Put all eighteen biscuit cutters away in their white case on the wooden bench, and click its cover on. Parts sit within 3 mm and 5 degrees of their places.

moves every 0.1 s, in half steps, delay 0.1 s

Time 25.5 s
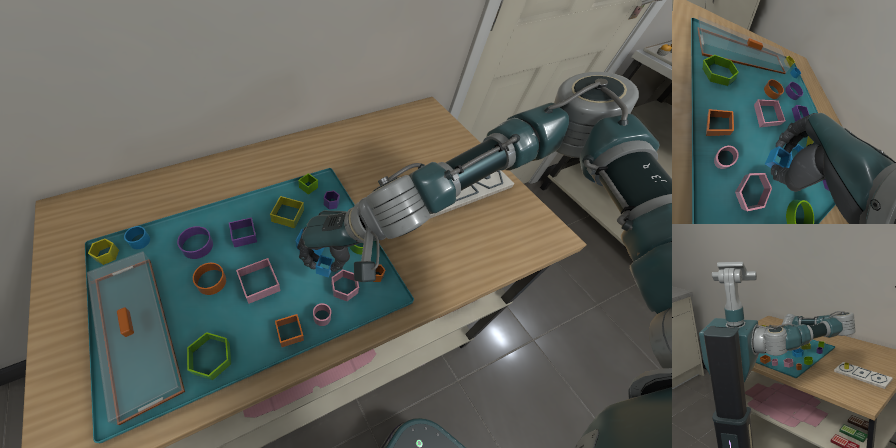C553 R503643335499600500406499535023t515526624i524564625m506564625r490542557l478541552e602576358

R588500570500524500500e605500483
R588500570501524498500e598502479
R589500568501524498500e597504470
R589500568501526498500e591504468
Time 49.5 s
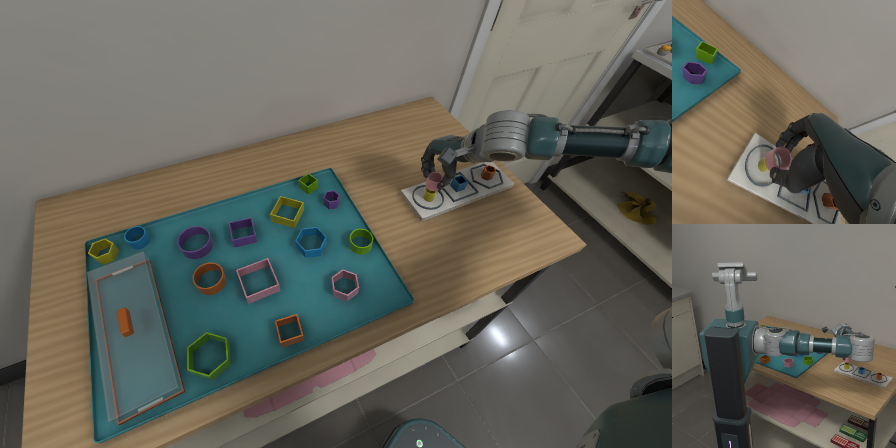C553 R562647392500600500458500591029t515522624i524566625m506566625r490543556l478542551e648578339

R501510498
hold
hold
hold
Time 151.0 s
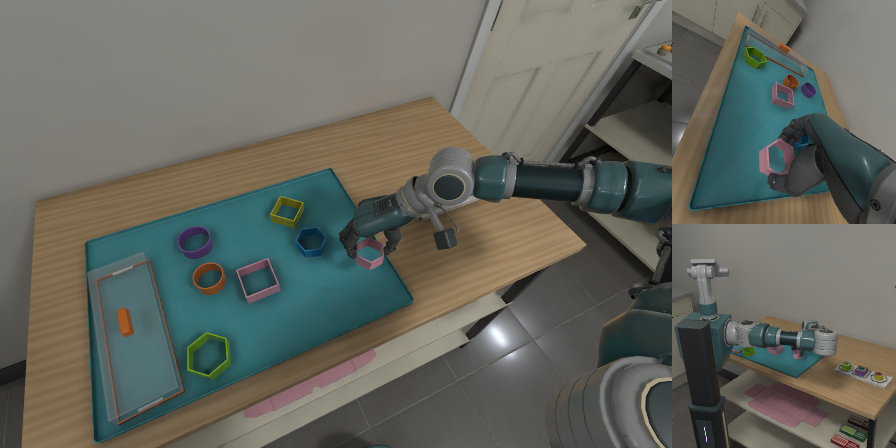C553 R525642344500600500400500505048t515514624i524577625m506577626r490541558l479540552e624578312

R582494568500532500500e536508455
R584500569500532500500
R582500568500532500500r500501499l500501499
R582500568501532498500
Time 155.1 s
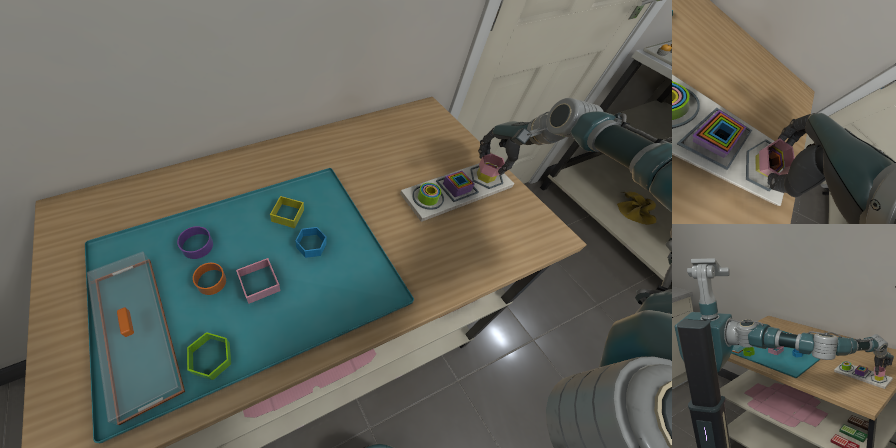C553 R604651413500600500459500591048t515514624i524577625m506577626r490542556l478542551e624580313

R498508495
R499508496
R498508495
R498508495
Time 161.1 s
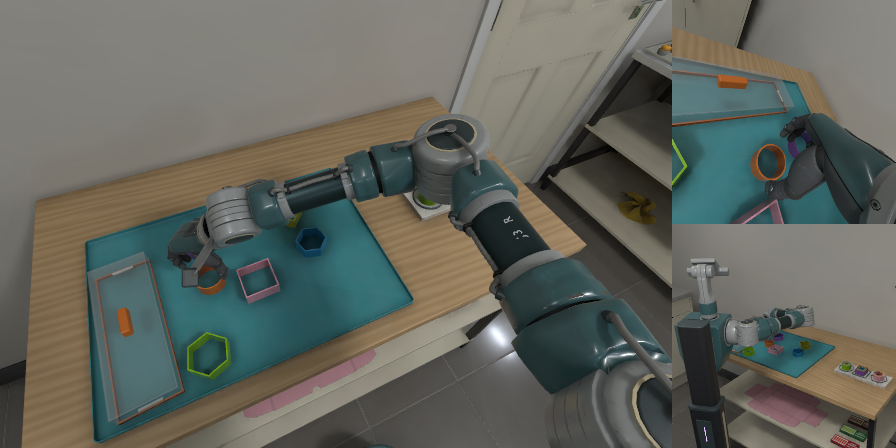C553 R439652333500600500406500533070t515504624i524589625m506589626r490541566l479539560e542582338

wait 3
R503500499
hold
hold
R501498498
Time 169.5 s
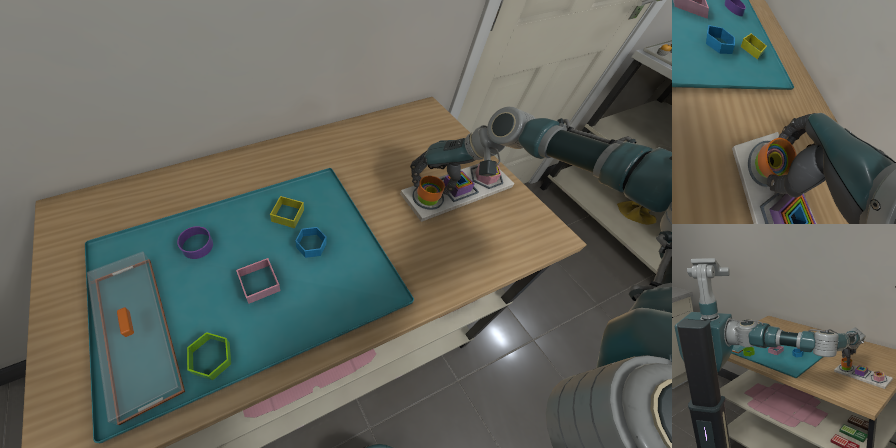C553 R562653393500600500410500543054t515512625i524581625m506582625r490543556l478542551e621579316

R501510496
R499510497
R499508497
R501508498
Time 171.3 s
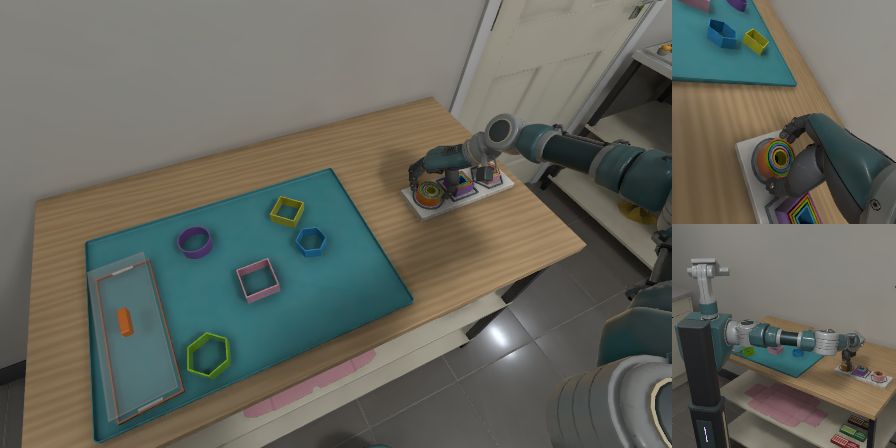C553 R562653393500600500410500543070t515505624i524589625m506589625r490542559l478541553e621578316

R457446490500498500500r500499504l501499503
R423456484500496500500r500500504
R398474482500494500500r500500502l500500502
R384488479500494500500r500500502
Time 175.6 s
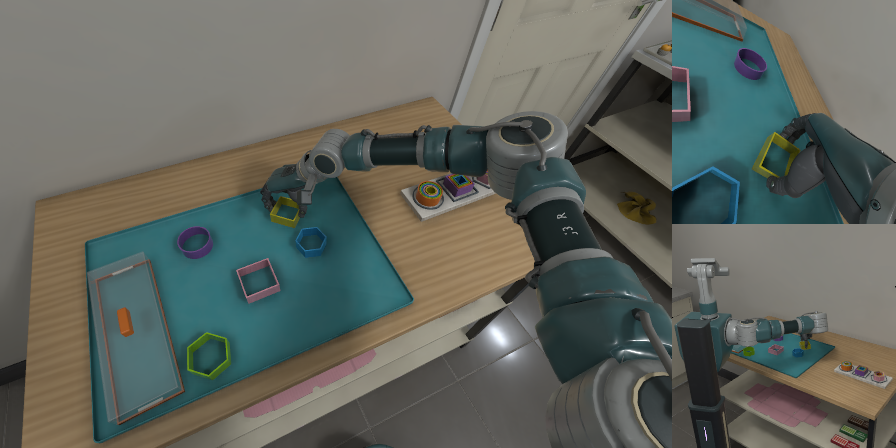C553 R475661378500600500405500531057t515511624i524582626m506583625r490540564l479539557e569581340

R501474496r500500497
R509454499500502500500m500493499r500500497l501501498e513480500
R525440500500506500500i500494500r500500497l500500498e530472498
R551434507500510500500
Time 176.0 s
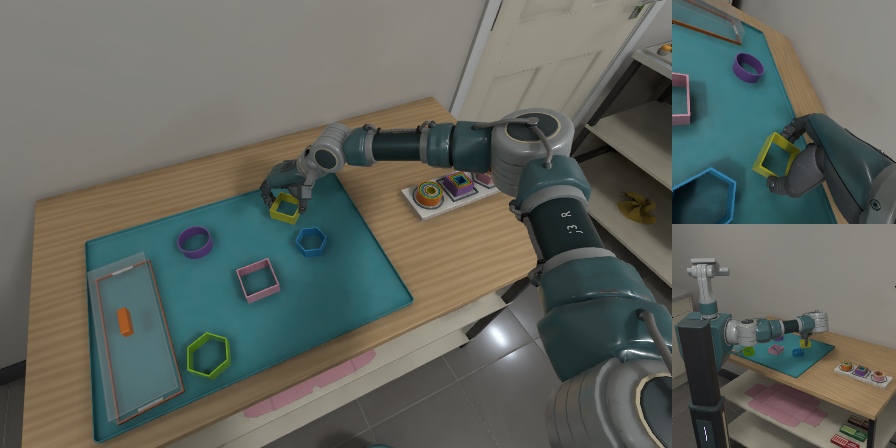C553 R477654378500600500405500532056t515511624i523582625m506582625r490540560l479540555e572577340

R580438513498516499500t500512499r500501497l500500498
R599452519498522499500
R607468520500524500500
R611482521500524500500r499501499l500501499
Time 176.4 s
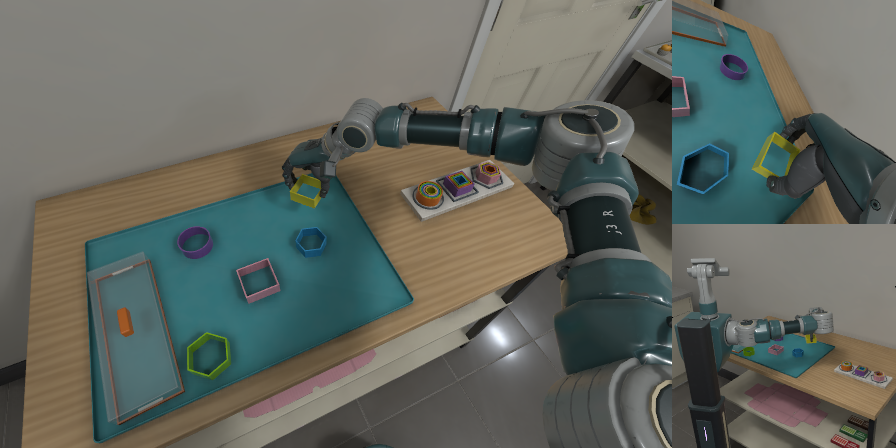C553 R494643382500600500410500544056t515511624i524582625m506582625r490541557l479540552e590575335

R613490522500524500500
R613496522498524499500
R613500522499524497500r500502499l500501499
R613500522501524498500
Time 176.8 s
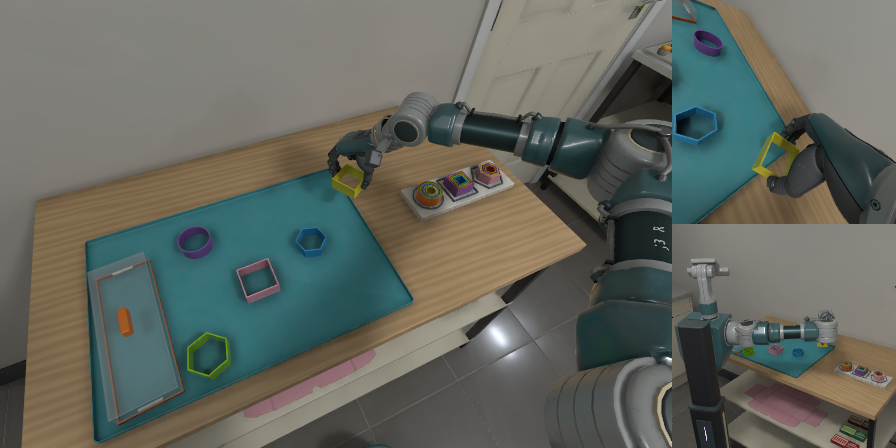C553 R518641388500600500420500560056t515511624i524582625m506582625r490541557l478541552e607577327

R613498522500526500500
R614500520500526500500
R615500522500524500500
R615498522500524500500e542514457
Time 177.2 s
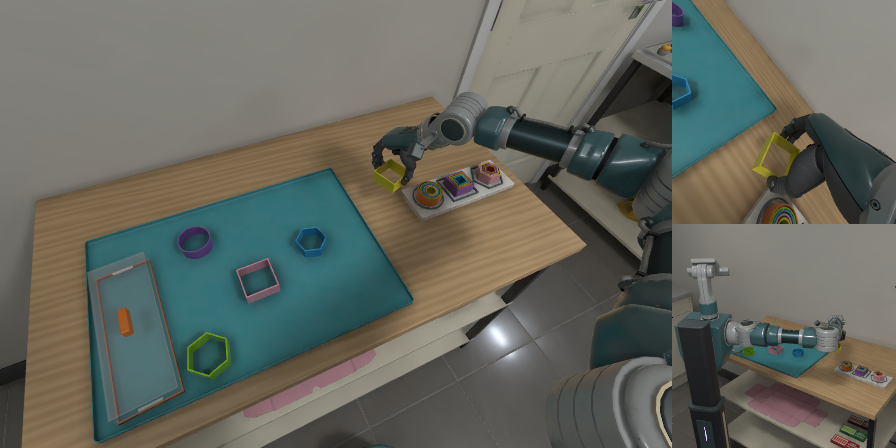C553 R542641393500600500432500573056t515511624i524582625m506582625r490543556l478542551e619578318

R613498522500524500500e536516462
R611500521501524498500e531514466
R613500522501526498500
R604504519500524500500
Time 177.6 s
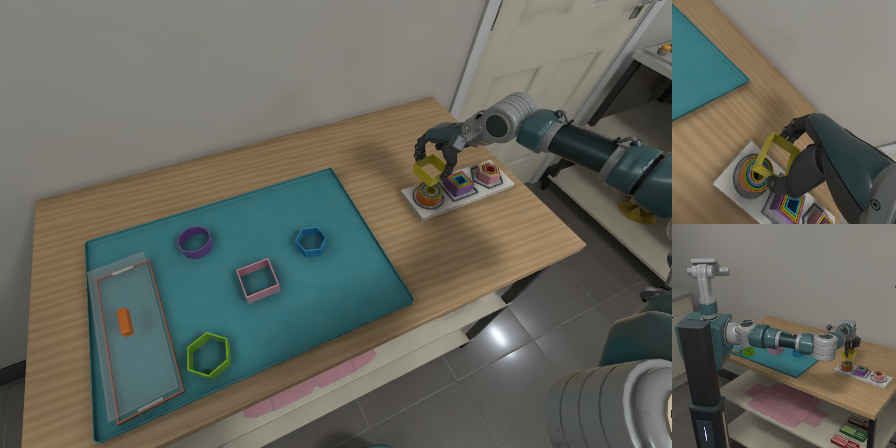C553 R566641399500600500446500584056t515511624i524582625m506582625r490543556l478542551e626581310

R583512516500518500500
R556520511501512498500
R528526505
R511526499500504500500
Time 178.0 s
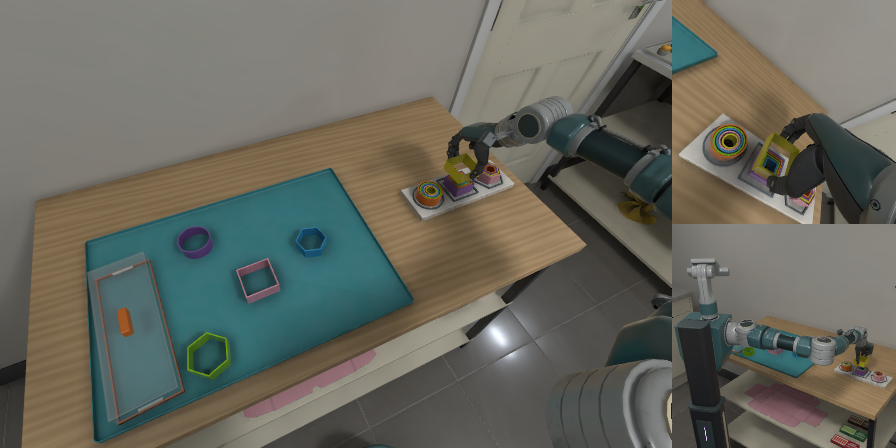C553 R582645402500600500457500590056t515511624i524582625m506582625r490543556l478542551e628581307

R503518499
R501510498
hold
hold
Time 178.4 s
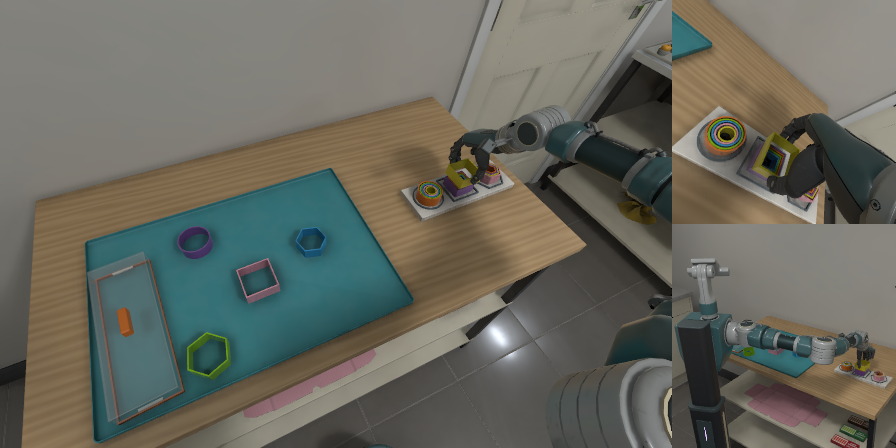C553 R583648402500600500458500591056t515511624i524582625m506582625r490543556l478542551e628581308

hold
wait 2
R497498497
hold
R497500497500502500500
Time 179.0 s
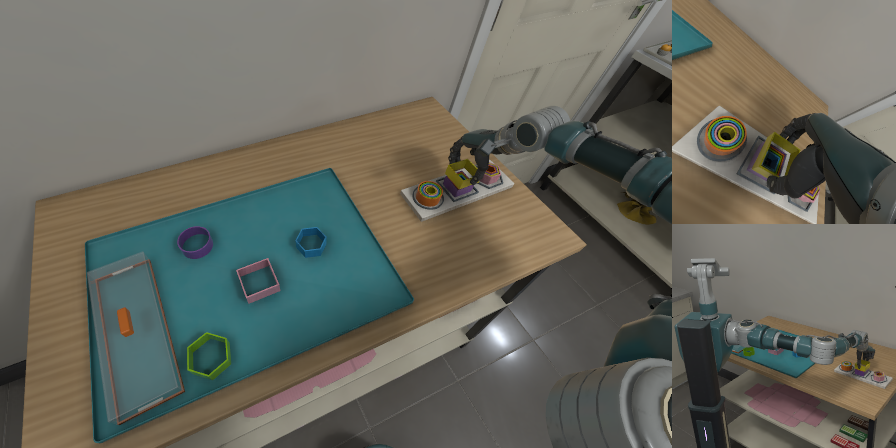C553 R583648402500600500458500591056t515511624i524582625m506582625r490543556l478542551e628581308

R497504497
R497508497
R499510497
R499510496
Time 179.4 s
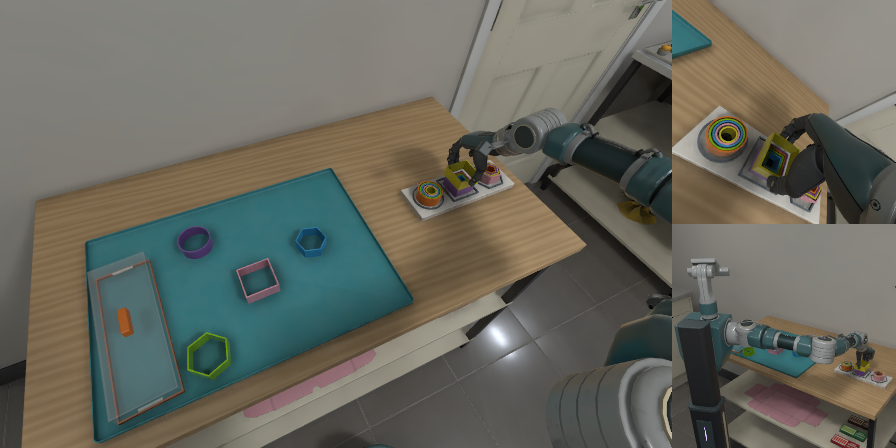C553 R582650402500600500458500591056t515511624i524582625m506582625r490543556l478542551e627581308

R499508496t502512499
R499508496
R501508498
R501508498
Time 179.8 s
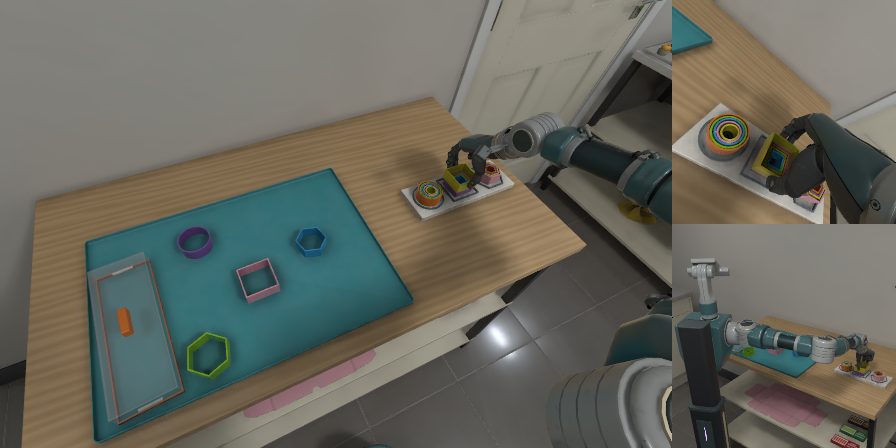C553 R582652402500600500459500591056t516511624i524582625m506582625r490543556l478542551e627581309

R499508497
R498508495
R499508496t499512499
R499508496
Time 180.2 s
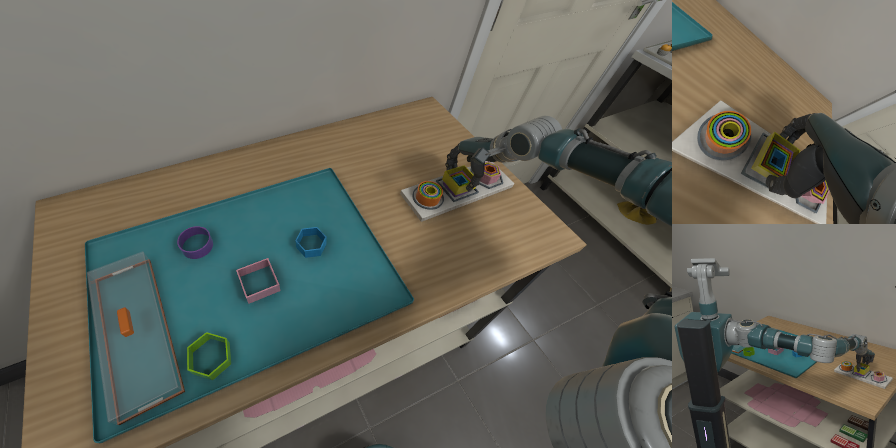C553 R583655402500600500459500591056t516511624i524582625m506582625r490543556l478542551e627580309

R499508497
R499508497
R499508497
R499506497
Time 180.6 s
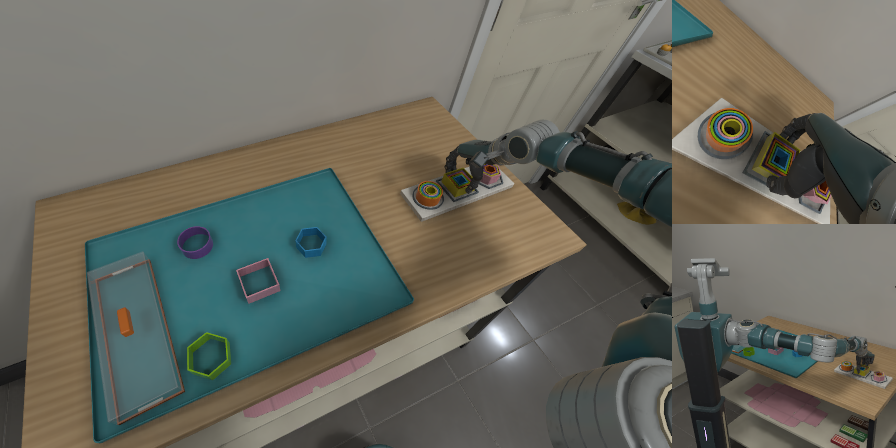C553 R582657402500600500458500591056t515511624i524582625m506582625r490543556l478542551e626580310

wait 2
R499498496
hold
Rt500506500i500497500m500497500
R499500497t501500500i500499500m500499500
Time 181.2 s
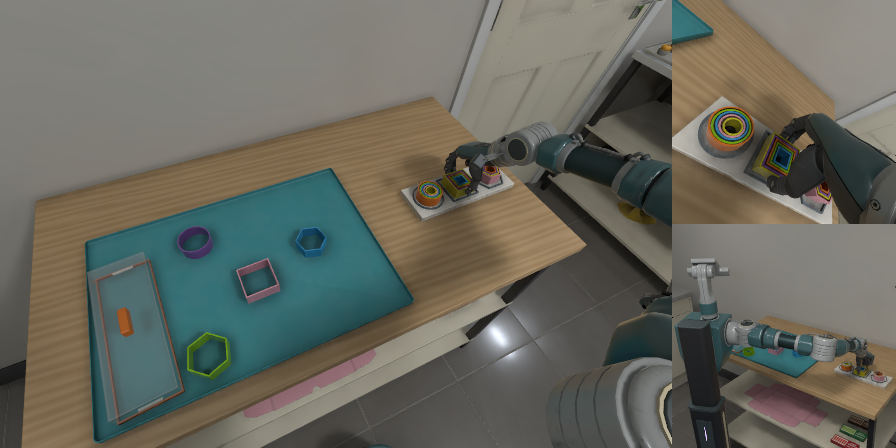C553 R582657402500600500458500591057t515510624i524582626m506582625r490543556l478542551e626580310

Rt500499500i500501500m500501500
R499502497t500499500i500502500m500502500
Rt500499500i500503500m500503500
R499498497t500498500i500503500m500503500
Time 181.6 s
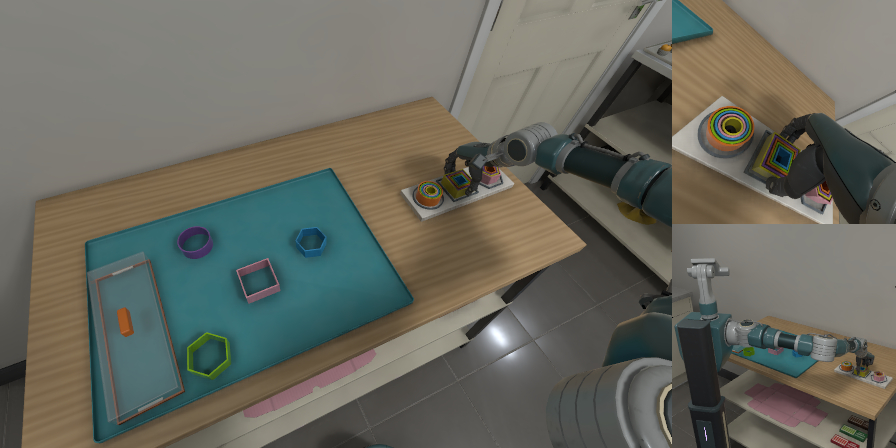C553 R583658402500600500458500591061t515508624i524584626m506584625r490543556l478542551e626580310

R499488496t500495500i500506500m500506500r500499504l500499503e500508500
R499474496t500496500e504508495
R491458490500498500500r500498507l501498506e508504490
R475446485500494500500l500499503e508500490
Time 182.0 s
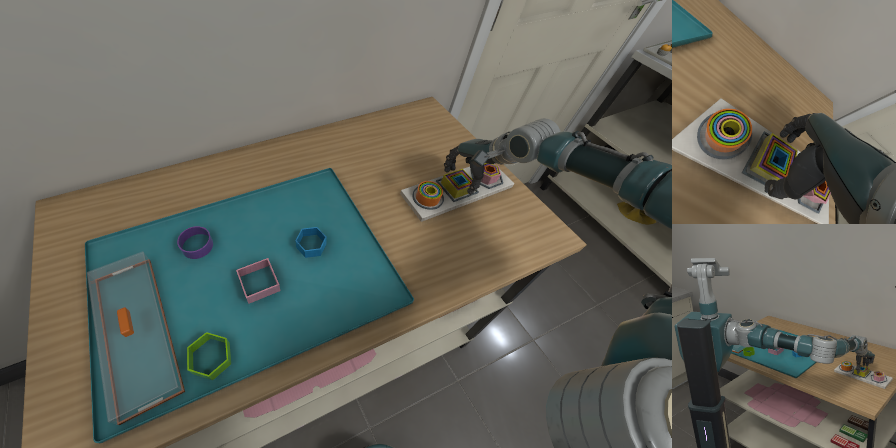C553 R582653402500600500458500591070t515504624i524589626m506589625r490541560l478540555e627581309

R453450476500490500500r500501503l500500503e504500495
R428462463500484500500r500500502l500500502e500500500
R408478454500478500500r500500502
R402490452500476500500
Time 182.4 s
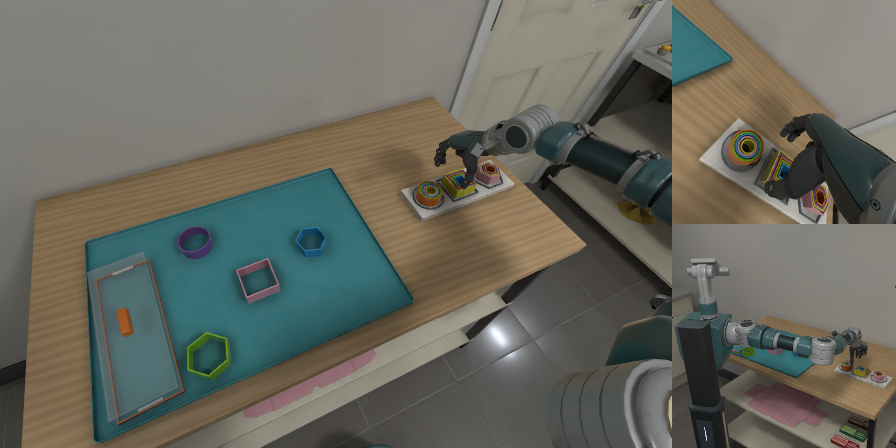C553 R568645395500600500448500586071t515504624i524590626m506590625r490541565l478540558e628581308

R402496452500478500500r500499501l501500501
R403498450500478500500r500499501
R401498449500476500500
R403498450500476500500l500499501
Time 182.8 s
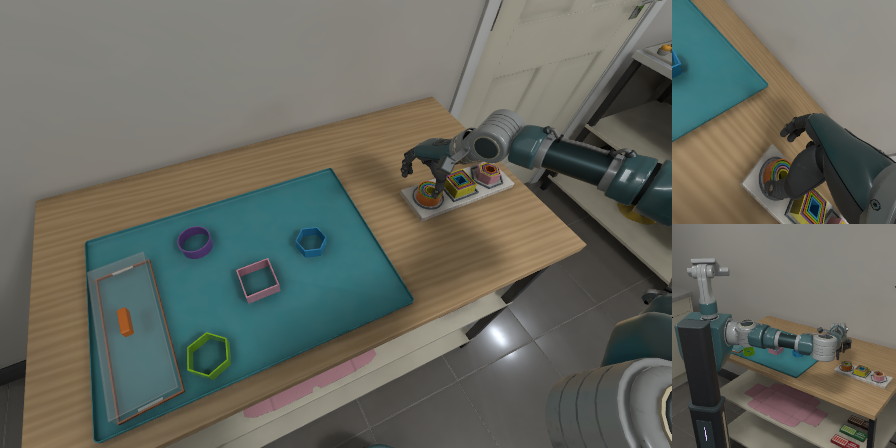C553 R545645384500600500433500574071t515504624i524590626m506590625r490540566l479540559e624579312

R403500450500478500500
R403500450500478500500
R403498450500478500500
R403498450499476502500
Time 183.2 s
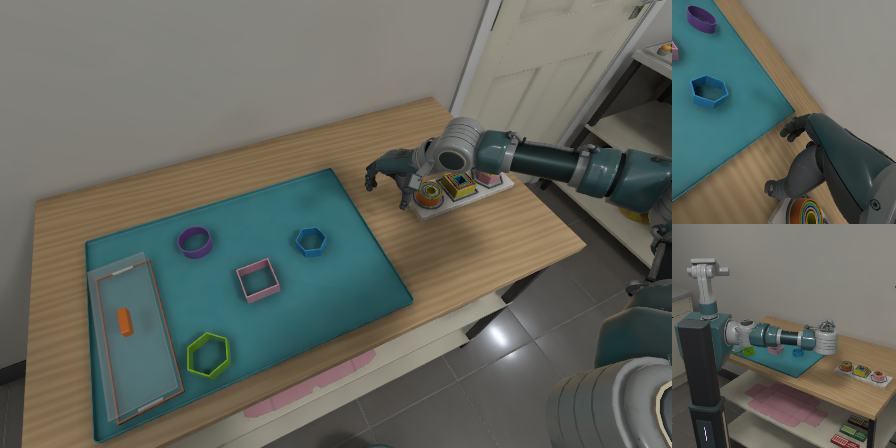C553 R525645374501600500422500562071t515504624i524590626m506590625r490540566l479539560e616578320

R403498450499476502500
R405498450500478500500
R405498450500478500500
R403498450500478500500
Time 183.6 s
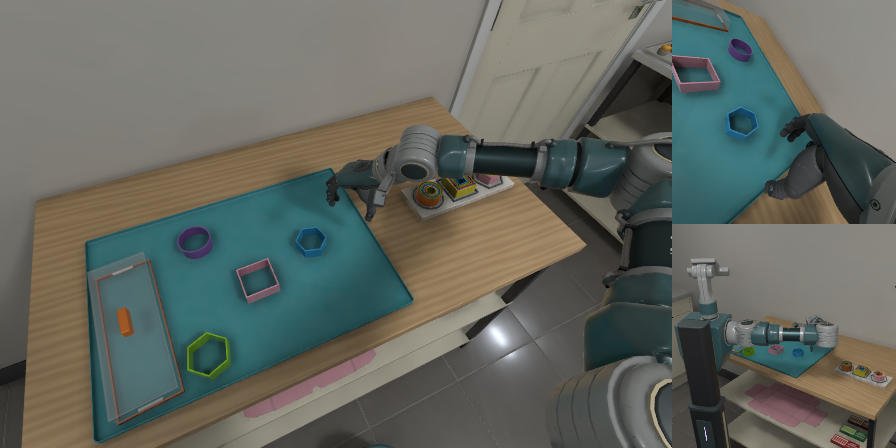C553 R505645364500600500412501548071t515504624i524590626m506590625r490540566l479539560e605577328

R412504455502480501500
R430514463502482501500
R454522474499488502500
R475526485499494502500
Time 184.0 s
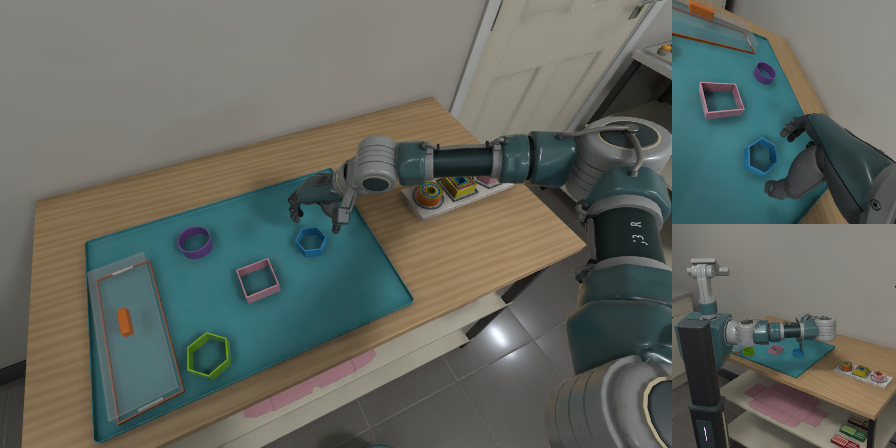C553 R491648357500600500408500538071t515504624i524590626m506590625r490540566l479539560e593577334

R492524491
R498516495
R499508496
hold
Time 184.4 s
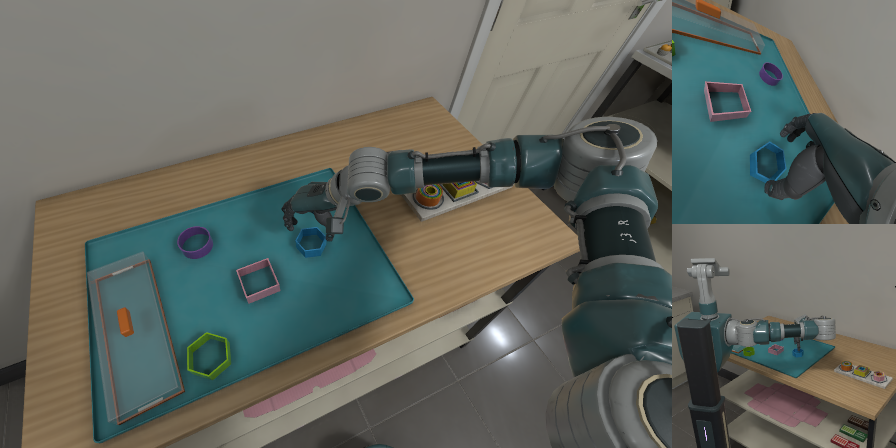C553 R491652357500600500407500538071t515504624i524590626m506590625r490540566l479539560e591579335

hold
R501498498
hold
R501500498500498500500
R501502496500496500500
R501516496500496500500
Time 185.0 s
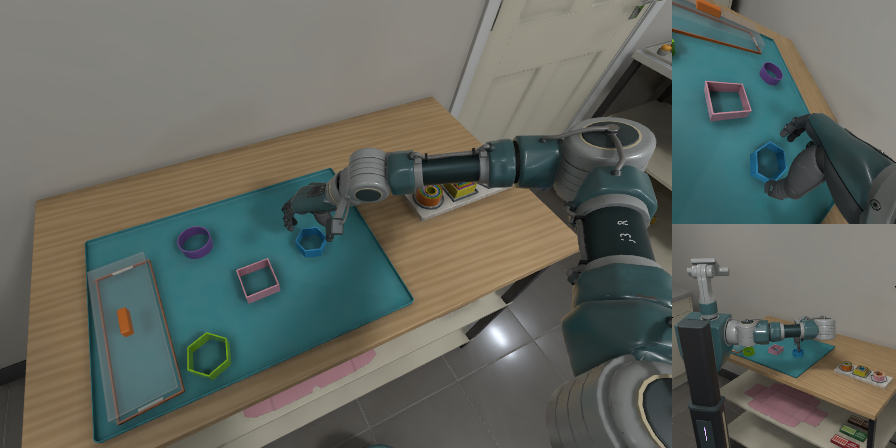C553 R491652357500600500407500537071t515504624i524590626m506590625r490540566l479539560e591579335

R501538496500496500500
R499544496
R499532496
R499514497
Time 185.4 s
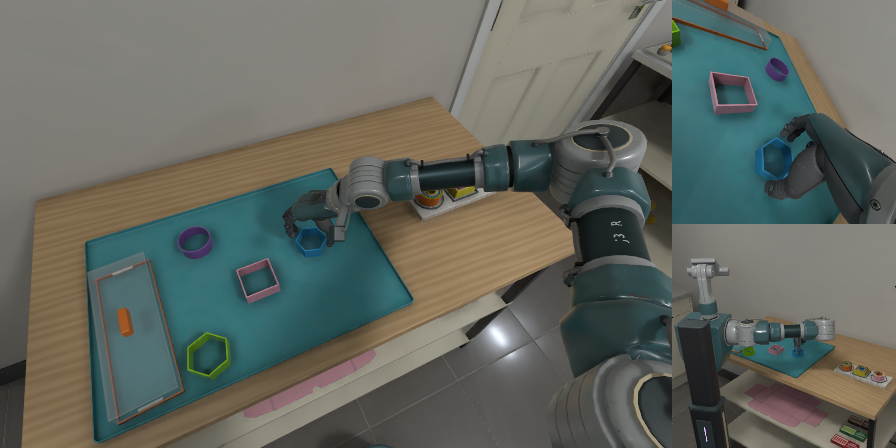C553 R491659357500600499406500535071t515504624i524590626m506590625r490540566l479539560e589581336

hold
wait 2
Rt500505500i500496500m500495500
hold
Rt500505500i500496500m500495500
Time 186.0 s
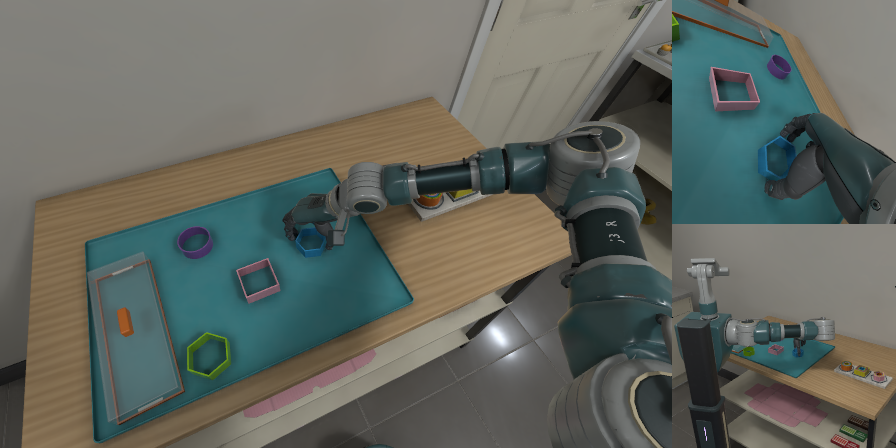C553 R491660357500600500406500535066t515506624i524588626m506587625r490540566l479539560e589581336

Rt500504500i500496500m500495500
Rt500504500i500496500m500495500
Rt500504500i500495500m500495500
Rt500499500i500495500m500501500
Rt500503500i500499500m500499500
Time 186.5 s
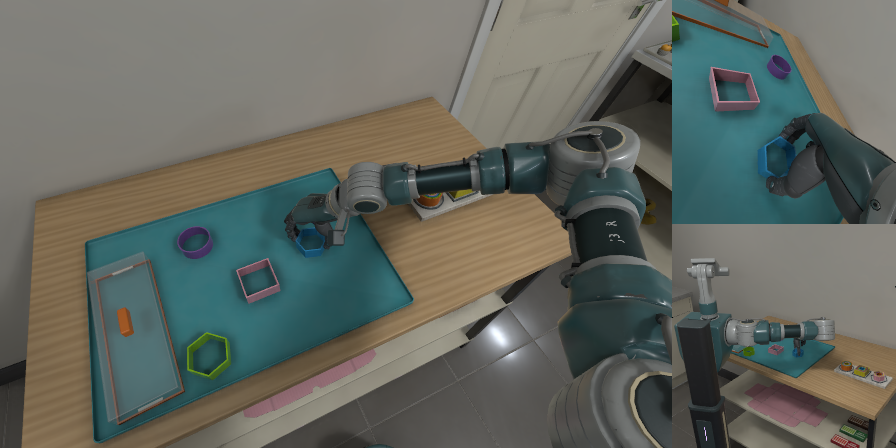C553 R491660357500600500406500535059t515508624i524581626m506582626r490540566l479539560e589581336

Rt500508500i499499500m500497499r500500499l500501499
Rt501514499i499497499m500494498r500500497l501500497
R501490496i499495499l501501497
R501474496i500494500m500493499r500500497
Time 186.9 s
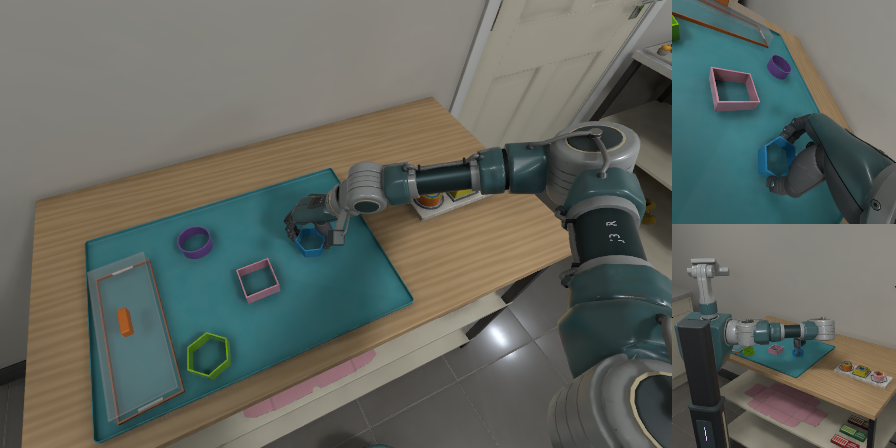C553 R491659357500600500406500535056t516511624i524582625m506582625r490540563l479540557e590581336

R508456501t500512499r500500497l501500498
R521444507501504498500r500500497l500500498
R543438517500508500500r500500497l500500498
R567440527500514500500
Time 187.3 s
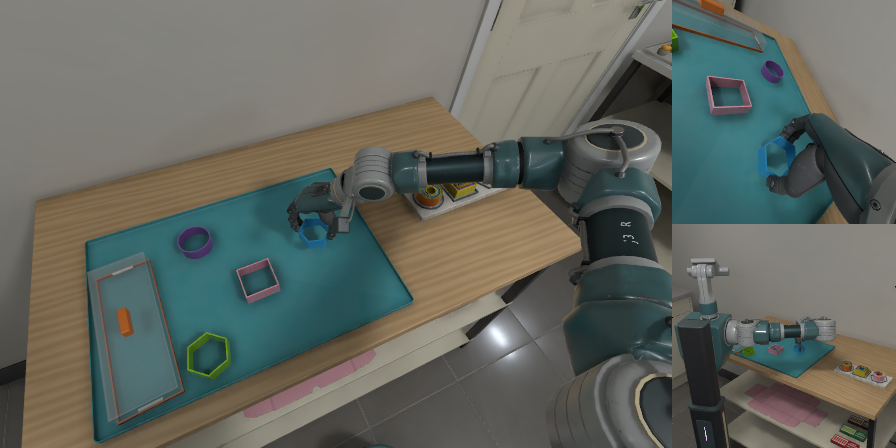C553 R497647360500600500408500539056t515511624i524582626m507582625r490540560l479540554e596578333

R584452537500516500500r500501497l500501498
R593468543500518500500
R595480543500518500500
R597490544501520498500r499501498l500501498
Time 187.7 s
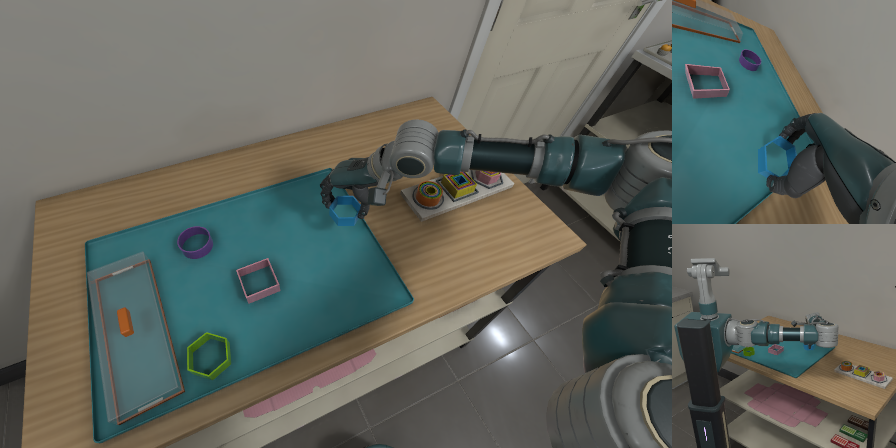C553 R514642368500600500413500549056t515511624i524582626m507582625r490541558l479541553e610577325

R599496544501520498500
R601500545500520500500
R599500544500520500500r500502499
R598498546500518500500
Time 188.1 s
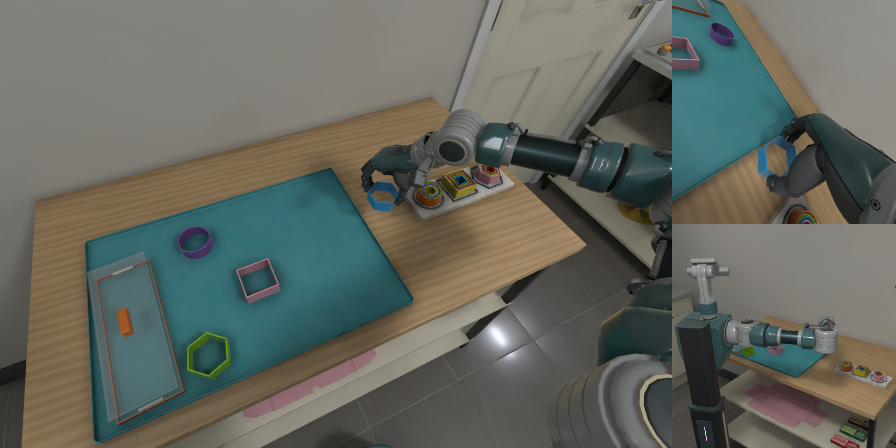C553 R538641380500600500422500563056t515511624i524582626m507582625r490542556l478542551e620577316

R598498546500518500500
R599500544501520498500
R599500544501520498500
R599498544500520500500
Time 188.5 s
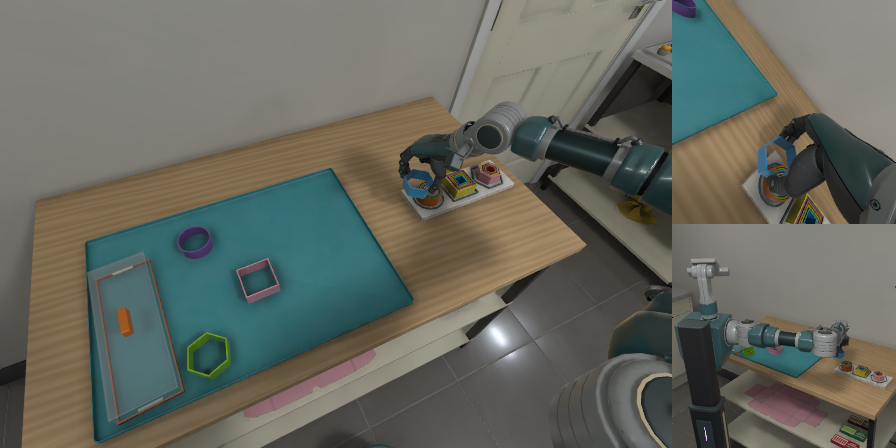C553 R559641390500600500432500573056t515511624i524582626m507582625r490543556l478542551e626576311

R599498544500520500500
R599498544501520498500
R599498544501520498500
R598498546502518501500
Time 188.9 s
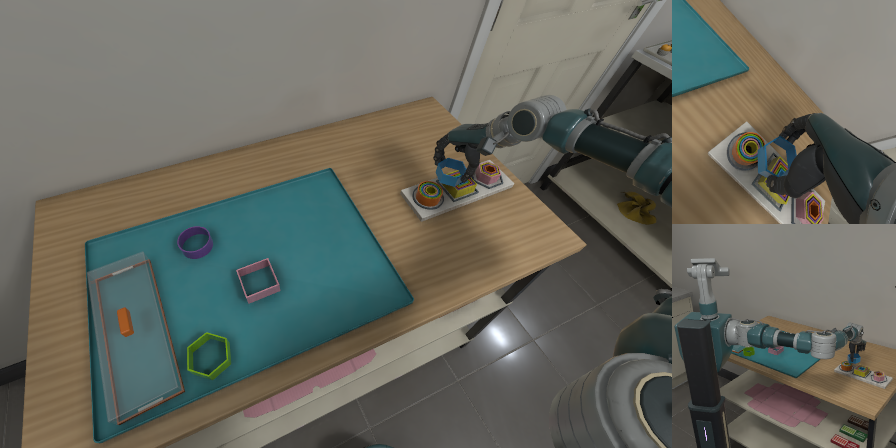C553 R577641399500600500442501581056t515511624i524582626m507582625r490543556l478542551e628575308

R596500546502518501500
R597500544501520498500
R586504538501518498500
R569512532500514500500
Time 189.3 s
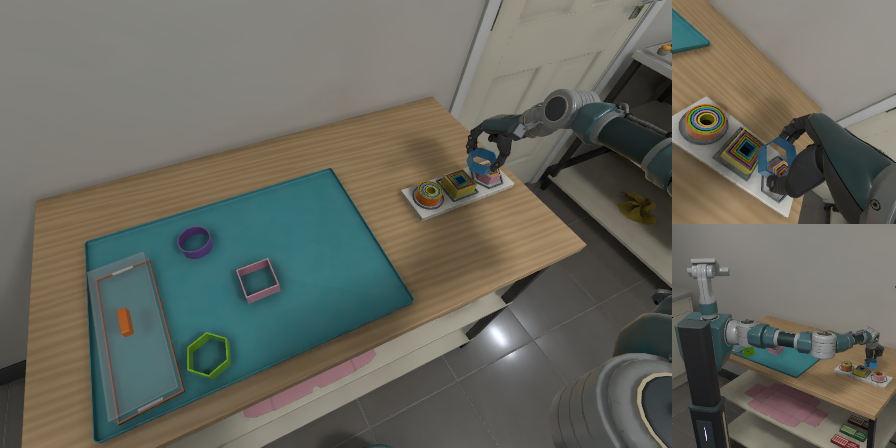C553 R599642410500600500454500589056t515511624i524582626m507582625r490543556l478542551e627576309

R545520522500510500500
R524526510
R510524501503502499500
R501516498
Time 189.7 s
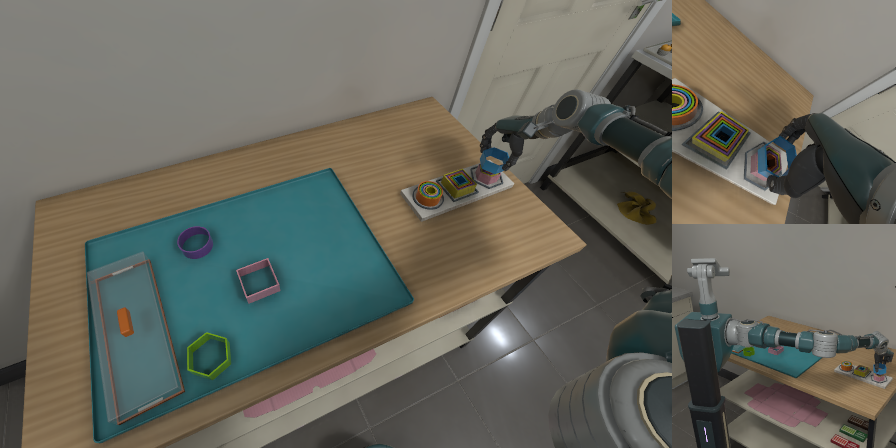C553 R604647413500600500457500590056t515511624i524582626m507582625r490543556l478542551e624577312

R499508496
hold
Re499526502
hold
